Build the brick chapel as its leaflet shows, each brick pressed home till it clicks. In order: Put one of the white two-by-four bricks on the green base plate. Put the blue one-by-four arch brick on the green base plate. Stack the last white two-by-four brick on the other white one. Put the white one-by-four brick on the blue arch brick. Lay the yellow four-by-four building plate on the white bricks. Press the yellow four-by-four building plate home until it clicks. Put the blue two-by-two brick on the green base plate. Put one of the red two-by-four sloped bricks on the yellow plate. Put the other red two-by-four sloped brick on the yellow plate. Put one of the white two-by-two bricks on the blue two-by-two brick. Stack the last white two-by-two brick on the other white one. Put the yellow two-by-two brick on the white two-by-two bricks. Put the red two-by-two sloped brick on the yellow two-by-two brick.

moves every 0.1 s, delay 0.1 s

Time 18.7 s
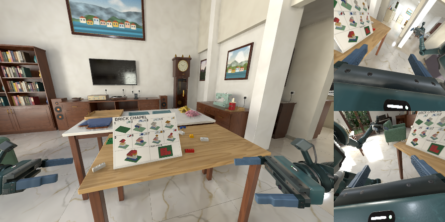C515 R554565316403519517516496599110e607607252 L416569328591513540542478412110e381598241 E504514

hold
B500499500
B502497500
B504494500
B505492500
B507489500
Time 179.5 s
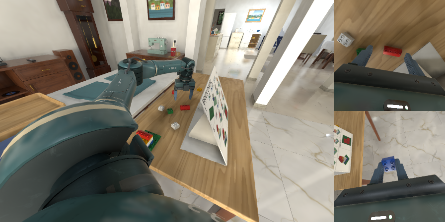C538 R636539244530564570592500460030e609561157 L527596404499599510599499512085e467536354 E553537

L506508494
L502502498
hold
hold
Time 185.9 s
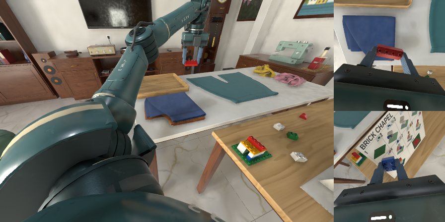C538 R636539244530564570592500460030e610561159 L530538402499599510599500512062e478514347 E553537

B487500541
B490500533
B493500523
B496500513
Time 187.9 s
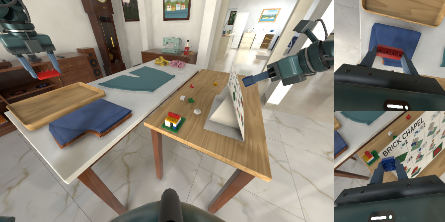C538 R566539348460564565585500552030e621561276 L375538352491599505548500588062e392514282 E499537

hold
hold
hold
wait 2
L503501500500503500500
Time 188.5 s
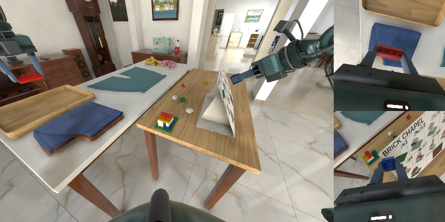C538 R563539349459564564584500554030e620561279 L372538349491599504545500589062e391514280 E497537

L508502501500508500500
L519506501500512500500
L532511502500515500500
L542514503500517499500
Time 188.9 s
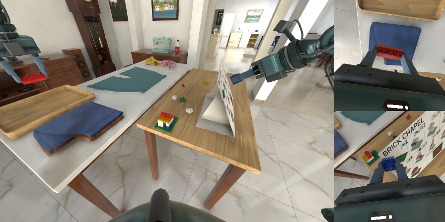C538 R563539349459564564584500554030e620561279 L379540350491599506557500582062e388516278 E497537

L549516503500518499500
L551517502500517500500
L553517503500517499500
L553517503499517499500
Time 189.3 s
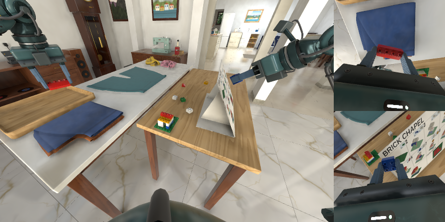C538 R563539350459564564584500554030e620561279 L400547351492599508577501564062e388518279 E497537

L553517503499517499500
L552517503500517500500e512501513
L552516503500517500500e515500514
L552517503500517499500e517502516
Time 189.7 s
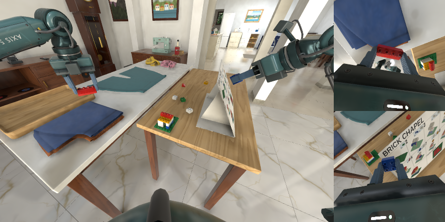C538 R563540350459564564584500554030e620562279 L423555353495599509591501542062e393519285 E497537

L552517503500517499500
L552516503500517499500
L553516503500517499500
L552517503500517500500
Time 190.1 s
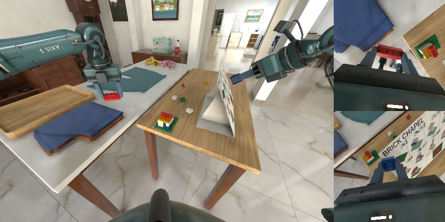C538 R563539349459564564584500554030e620561279 L447562355498599510599501516062e403521293 E497537

L551517503500517500500
L551517503501517499500
L552517503501517499500
L552518503500517500500
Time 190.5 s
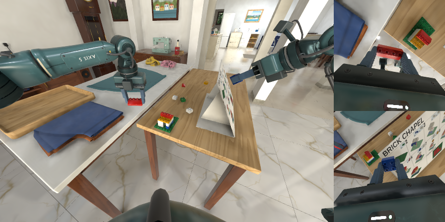C538 R563539349459564564584500554030e620561279 L470570356500599510599501490062e417525301 E497537

L550520503500517500500
L545526502501516499500
L536530501501515499500
L522528501500511500500
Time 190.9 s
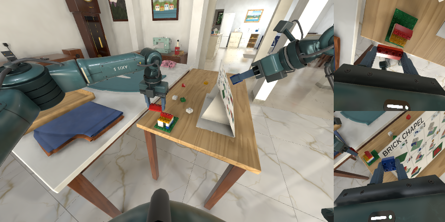C538 R563539349459564564584500554030e620561279 L491580358503599510594501465062e432531306 E497537

L510522501500506500500
L503513500500503499500
hold
hold
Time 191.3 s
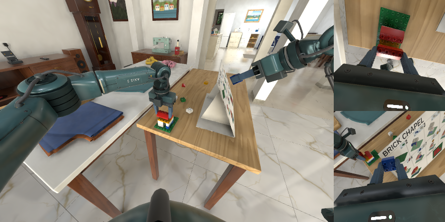C538 R563539349459564564584500554030e620561279 L495588358504599510590501457062e434534307 E497537

hold
hold
L501504504501499501500
L502509508
L502513507501500500500
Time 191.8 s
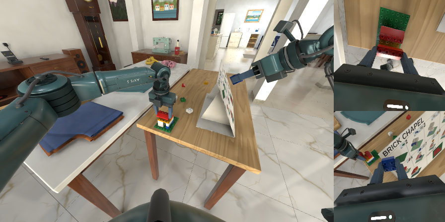C538 R563539350459564564584500554030e620561279 L495590359503599510590502457062e436535307 E497537

L501512505501500500500
L500508502
L500504500
L500503500
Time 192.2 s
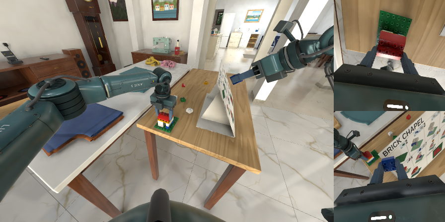C538 R563539349459564564584500554030e620561279 L496594361503599511590502457062e436537307 E497537

L500504500
L500506500
L500509500
L500514500
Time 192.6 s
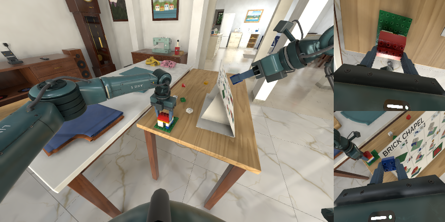C538 R563539350459564564584500554030e620561279 L496595361503599512590502457062e436538308 E497537

L500518499
L500519499
L500520499
hold
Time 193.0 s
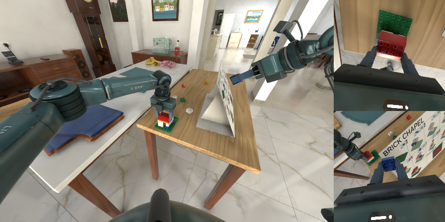C537 R563539350459564564584500554030e620562279 L496596362504599512590502457062e436538308 E497537

L500519499
L500514499
L500508499
L500502499
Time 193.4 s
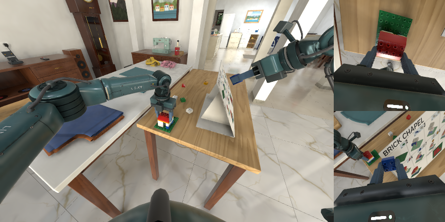C538 R563539350459564564584500554030e620562279 L496596361504599513590502457062e436538308 E497537

L500497499
L500496499
hold
hold
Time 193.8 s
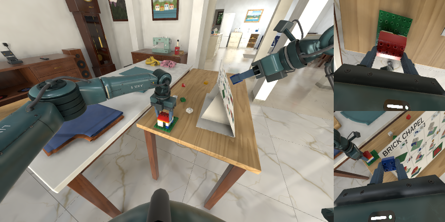C538 R563539349459564564584500554030e620561279 L496595361503599511590502457062e436537307 E497537

L500499501
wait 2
L500501500
L500503500500500500515
hold
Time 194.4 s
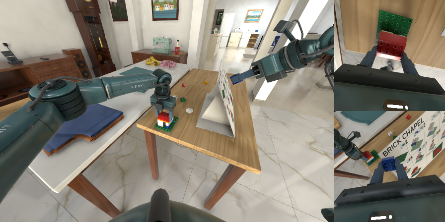C538 R563539349459564564584500554030e620561279 L496595361503599511590502457066e436538307 E497537

hold
L500501500
hold
hold
hold
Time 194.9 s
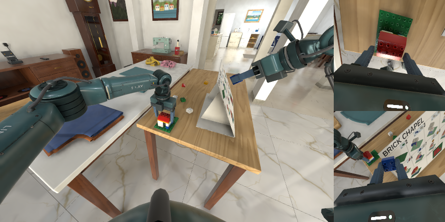C538 R563539349459564564584500554030e620561279 L496595361503599511590502457077e436538307 E497537

R499494501499503499500 L500491500
R496488503497506498500 L499480500501500500500
R489483507495509497500 L495468499503500498500e489480497
R483480511494512496500e478472533 L489461498505500497500
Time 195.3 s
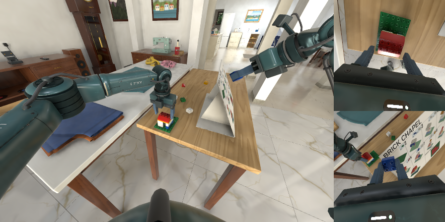C538 R561535351465568564588500547030e615557286 L495587361504599513590502457077e434533307 E497537

R476478514493514496500e478459530 L477462496508500496500
R472479516493515496500 L467467492510501495500
R470488518493516496500e472457523 L460471490511501494500
R468501520493516496500e475461516 L457475490510501494500
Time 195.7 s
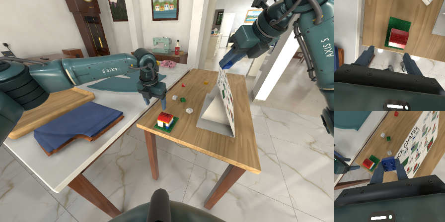C538 R549527358485577562597499526030e604538299 L482572357511595528590502457077e414525300 E497537

R469513520493516498500e472470515 L457477489510500495500
R467524521493515499500e471478514 L457477489510500495500
R469530521494514499500e469489515 L456477489510501494500
R470534519494513499500 L456477489510501494500
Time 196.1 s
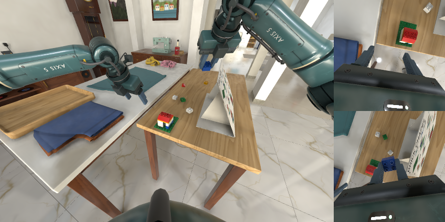C538 R535536367501584554600497503030e590528305 L462561352520588543590501456077e391525286 E497537

R472538518493512500500 L457477489510501495500
R473539517494511500500 L457477489510500495500
R473540516494511500500 L456476489510500494500
R474540515494511501500 L456476489510501494500
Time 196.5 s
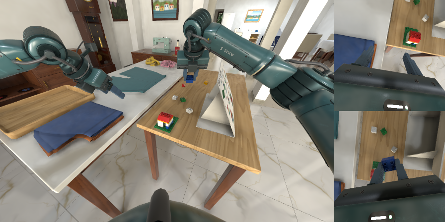C538 R523553375510589544599496485030e574533312 L443551347527578556590501456077e376530267 E497537

R475542514493511502500 L459477490510501494500
R475542513493511502500 L463479491509500495500
R476543510493510503500 L472484493508500496500
R479544505492509504500 L482490496507500497500
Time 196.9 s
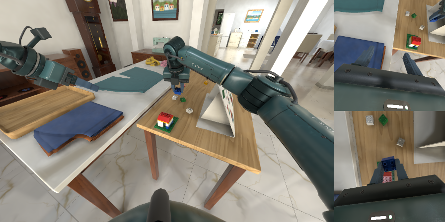C538 R512572381514594532595497469030e558539314 L427542342533567566589500455077e368535250 E497537

R486543497490507505500 L492495499504500498500
R492541491490505506500 L498499500
R496542488491504507500
R499542488492504506500
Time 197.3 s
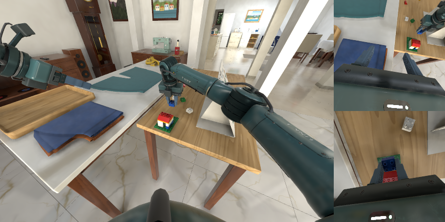C538 R507591378508598516592499461030e553548314 L424541342534564569589500455077e367536247 E497537

R500534492494503504500
R499523496496502502500
R499512499
hold
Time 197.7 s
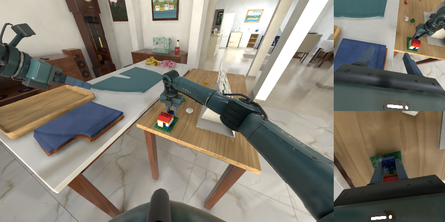C538 R507602376504599509590500457030e553553313 L424541342534564569589500455077e368536247 E497537

R501500500
hold
R500500499
R500501496500501500500
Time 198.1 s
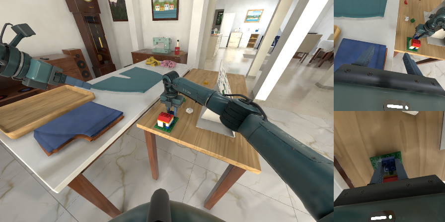C538 R507602376504599510590500457030e553554313 L424541342534564569589500455077e367536247 E497537

R501503493
R501506493501501501500
R500507495
R499504497
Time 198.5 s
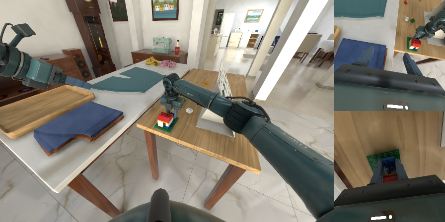C538 R507604373504599511590501456030e557556313 L424541342534564569589500455077e367536247 E497537

R500502499
hold
hold
R499501500
R499502499499500500500
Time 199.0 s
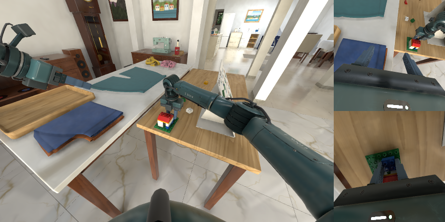C538 R507605373504599511590501456030e557556313 L424541342534564569589500455077e367536247 E497537

R500503499
R500503499
R500503500
R500503500
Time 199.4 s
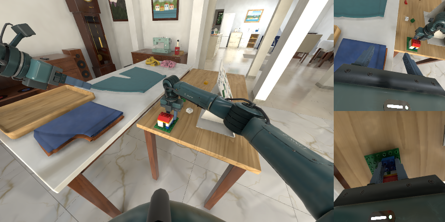C538 R507606372504599510590501456030e557557313 L424541342534564569589500455077e367536247 E497537

R500505500
R500507500
R500511500
R500514500
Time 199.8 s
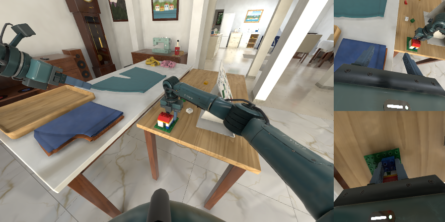C538 R507607373504599510590501456030e557558313 L424541342534564569589500455077e367536248 E497537

R500514500
R500515500
hold
hold
R500511500
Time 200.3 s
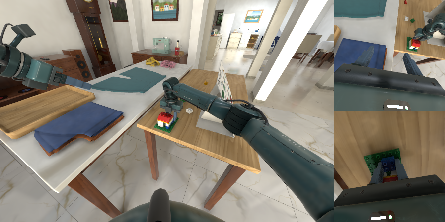C537 R507608373504599510590501456030e556558313 L424541342534564569589500455077e367536248 E497537

R500506500
R500501500
R500497500
R500496500
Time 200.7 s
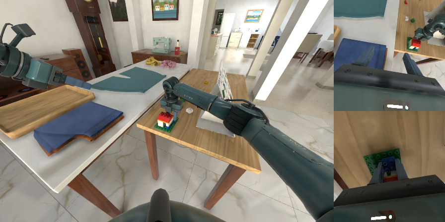C538 R507607372504599510590501456030e557557313 L424541342534564569589500455077e367536247 E497537

hold
hold
hold
R500501500
R500502500500500500515
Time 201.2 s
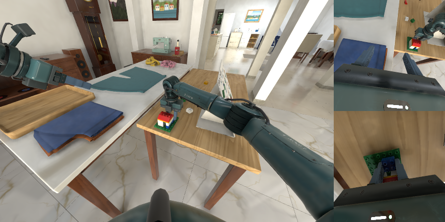C538 R507607372504599510590501456030e557557313 L424541342534564569589500455077e367536247 E497537

R500502500
hold
R500501500
hold
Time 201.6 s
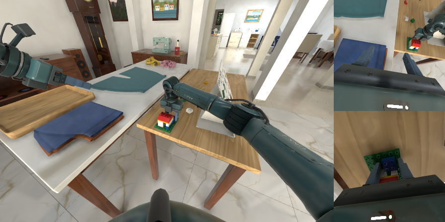C538 R507607372504599510590501456045e557557313 L424541342534564569589500455077e367536247 E497537

hold
hold
R500491500 L500491500
R500479500 L500481500
R501466502503497499500 L500471500
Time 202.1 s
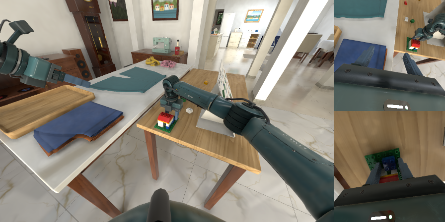C538 R507603372504599510590501456045e557555313 L424537342534564569589500455077e368535249 E497537

R503458504506494497500 L500466501e505486511
R506452507508493496500 L500470501
R509449509509492495500 L501478500
R512448512511491495500 L501489500
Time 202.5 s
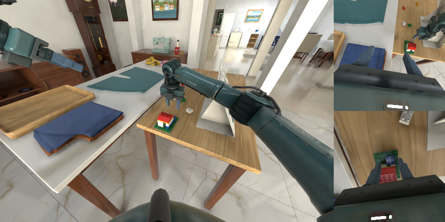C538 R509582375508597522594500466045e560545314 L424524342534564569589500455077e370530253 E497537

R515449512512491495500 L500496500
R518452507512489496500
R522454501512487497500
R527456494510486499500
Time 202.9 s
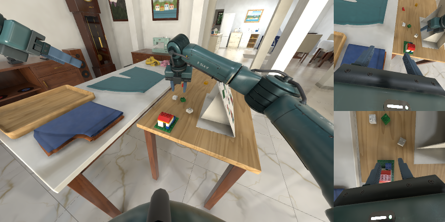C538 R517560378508591541598499482045e570535313 L424523342535564569589500455077e370529253 E497537

R529459488509485500500e542493489
R530463484508484500500
R531466481506484501500
R532468478505484502500
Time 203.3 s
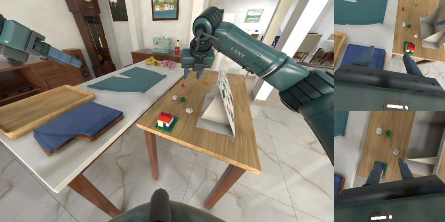C538 R531543371496585553600500506045e589532307 L424523342535564569589500455077e370529253 E497537

R533470476505483502500
R533471476506484502500
R534472476506484503500
R536474476507484503500
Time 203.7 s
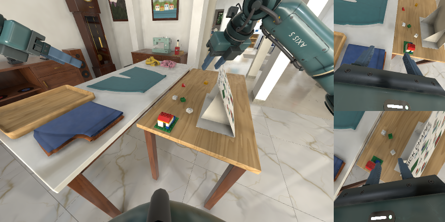C538 R546530360479579558595502531045e607533295 L424523342535564569589500455077e370529253 E497537

R536477476508486503500
R534484478509488504500
R530491483510489504500
R521499490508491503500
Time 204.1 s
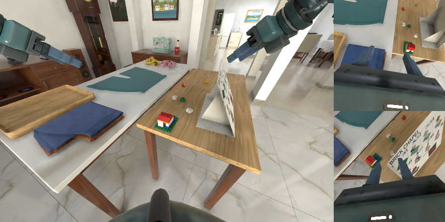C538 R561522351464568563587501550045e621537280 L424523342535564569589500455077e370529253 E497537

R510503495505494503500
R503503498
R501500500501499501500
R500500500
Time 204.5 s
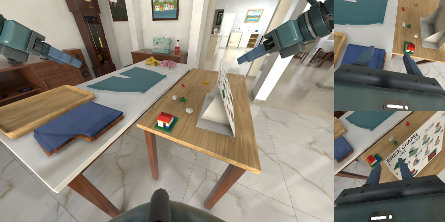C538 R564523349458564564584500555045e625540275 L424523342534564569589500455077e370529253 E497537

hold
hold
B501497497
B503493492
B504488486
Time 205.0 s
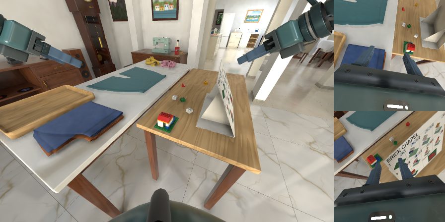C538 R564523349458564564584500555045e626540275 L424523342535564569589500455077e371529254 E497537

B505483481
B507478476
L501500500 B509474472
B510471468
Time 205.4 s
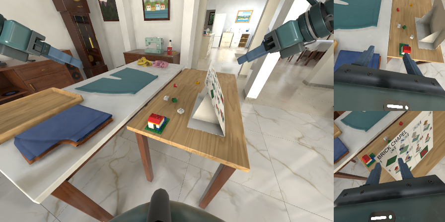C538 R564523349458564564584500555045e627540274 L424523342535564569589500455077e372529255 E497537

B510468466
B510466463
B510465461
B511464460
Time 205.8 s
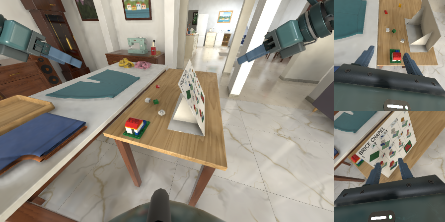C538 R564523349458564564584500555045e627540274 L424523342534564569589500455077e372529256 E497537

B511463460
B511464461
R500500500 B511466463
B510468464
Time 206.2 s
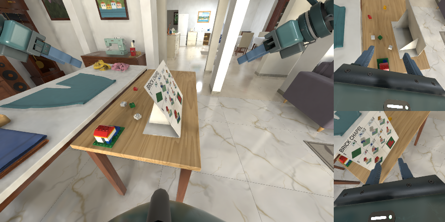C538 R564523349458564564584500555045e627540274 L424523342534564569589500455077e372529256 E497537

B509471468
B508474472
B507478475
B506482480
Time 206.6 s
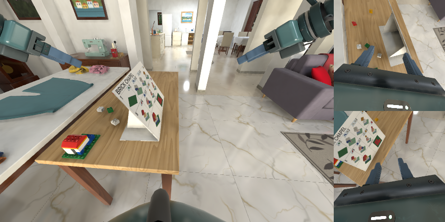C538 R563523349458564564584500555045e626540274 L424523342534564569589500455077e371529255 E497537

B504487486
B503492491
hold
hold
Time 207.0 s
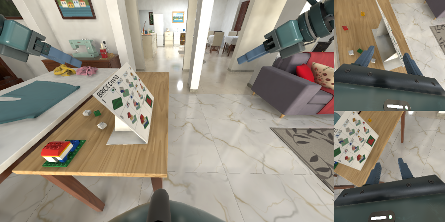C538 R563523349458564564584500555045e624540275 L424523342534564569589500455077e370529253 E497537

hold
hold
hold
hold
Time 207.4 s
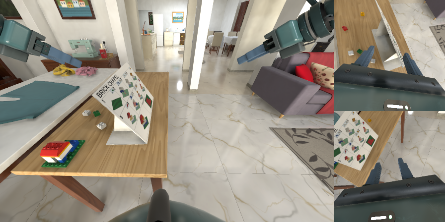C538 R564523349458564564584500555045e625540275 L424523342534564569589500455077e370529253 E497537

hold
E508500
E531500
E564500
E595500
E614500
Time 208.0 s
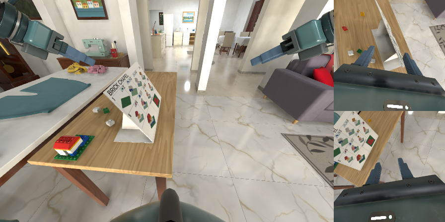C538 R583523337469564570592500540045e631540254 L444523353545564562581500441077e376529274 E507537

E615500
E598500
E566500
hold
